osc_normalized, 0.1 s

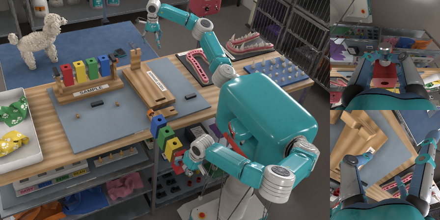R 214 -767 221, 1 -2 -100, -100 -5 -1, 74, tips 0 -43 123, 93 0 111, 0 44 123, -93 0 111. L 425 51 133, 3 -30 -95, 65 73 -21, 36, tips 0 9 121, 10 0 123, 0 -40 123, -39 0 122. Base. Camera 940 736 1256, -36 -63 -69, -89 44 6

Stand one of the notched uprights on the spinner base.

[0.000, 0.000, 0.000, 0.000, 0.000, 0.000, -0.17, 0.000, 0.000, 0.000, 0.000, 0.000, 0.000, 0.000, 0.000, 0.000, 0.000, 0.000, 0.000, 0.000, 0.000, 0.000, 0.000, 0.000, 0.000, 0.66, 0.000, 0.000, 0.000, 0.000, 0.000, 0.000, 0.000, 0.000, 0.000, 0.000, 0.000, 0.000, -0.027, 0.000, 0.000]
